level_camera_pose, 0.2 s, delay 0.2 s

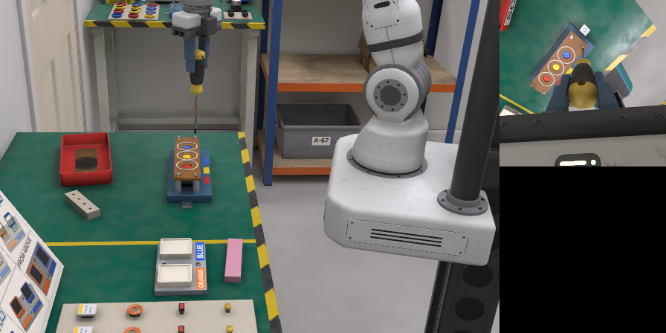R -101 453 1392, -1 100 0, 63 0 78, 31. Base. Camera 691, 2 45 89, 100 -4 0
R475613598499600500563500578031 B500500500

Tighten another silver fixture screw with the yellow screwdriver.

R474616598499600500577500563000
